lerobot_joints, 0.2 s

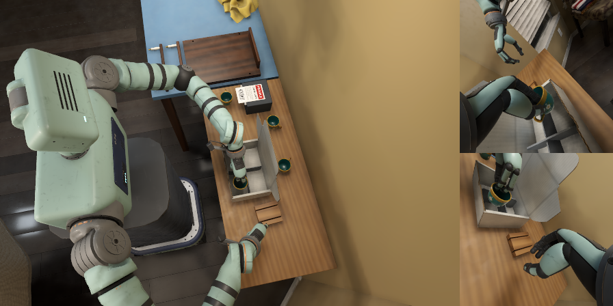R joints 41 78 -54 120 72 -48 36, 439 -250 134, 0 0 -100, 82 58 0, 21, tips 13 22 104, 18 56 105, 3 56 105. L joints 53 28 -55 99 83 -74 8, 421 -37 113, 0 0 -100, -18 98 0, 0, tips 13 -33 104, 17 -45 105, 3 -46 105. Torso joints 273. Base. Camera 340 -316 1127, 7 34 -94, 98 -19 0
{"right_j1.pos": 40.9, "right_j2.pos": 78.1, "right_j3.pos": -53.8, "right_j4.pos": 119.7, "right_j5.pos": 71.8, "right_j6.pos": -48.1, "right_j7.pos": 36.3, "right_grip.pos": 26, "right_thumb_x.pos": 13.0, "right_thumb_y.pos": 22.5, "right_thumb_z.pos": 104.2, "right_index_x.pos": 18.0, "right_index_y.pos": 56.2, "right_index_z.pos": 104.9, "right_middle_x.pos": 2.9, "right_middle_y.pos": 56.4, "right_middle_z.pos": 104.6, "left_j1.pos": 52.7, "left_j2.pos": 27.6, "left_j3.pos": -54.6, "left_j4.pos": 98.8, "left_j5.pos": 83.2, "left_j6.pos": -74.3, "left_j7.pos": 8.4, "left_grip.pos": 0, "left_thumb_x.pos": 12.9, "left_thumb_y.pos": -33.3, "left_thumb_z.pos": 104.1, "left_index_x.pos": 16.6, "left_index_y.pos": -44.9, "left_index_z.pos": 105.1, "left_middle_x.pos": 3.0, "left_middle_y.pos": -45.9, "left_middle_z.pos": 104.9, "t1.pos": 273.4, "forward.pos": 0.0, "left.pos": 0.0, "turn_left.pos": 0.0}

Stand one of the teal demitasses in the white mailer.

{"right_j1.pos": 40.9, "right_j2.pos": 78.1, "right_j3.pos": -53.8, "right_j4.pos": 119.7, "right_j5.pos": 71.8, "right_j6.pos": -48.1, "right_j7.pos": 36.3, "right_grip.pos": 26, "right_thumb_x.pos": 13.0, "right_thumb_y.pos": 22.3, "right_thumb_z.pos": 104.3, "right_index_x.pos": 18.0, "right_index_y.pos": 56.3, "right_index_z.pos": 104.9, "right_middle_x.pos": 3.0, "right_middle_y.pos": 56.5, "right_middle_z.pos": 104.6, "left_j1.pos": 50.7, "left_j2.pos": 26.7, "left_j3.pos": -55.3, "left_j4.pos": 96.8, "left_j5.pos": 81.0, "left_j6.pos": -72.1, "left_j7.pos": 5.6, "left_grip.pos": 0, "left_thumb_x.pos": 13.9, "left_thumb_y.pos": -42.8, "left_thumb_z.pos": 100.9, "left_index_x.pos": 17.0, "left_index_y.pos": -37.2, "left_index_z.pos": 102.4, "left_middle_x.pos": 3.5, "left_middle_y.pos": -42.5, "left_middle_z.pos": 103.3, "t1.pos": 273.4, "forward.pos": -0.1, "left.pos": 0.0, "turn_left.pos": 0.0}
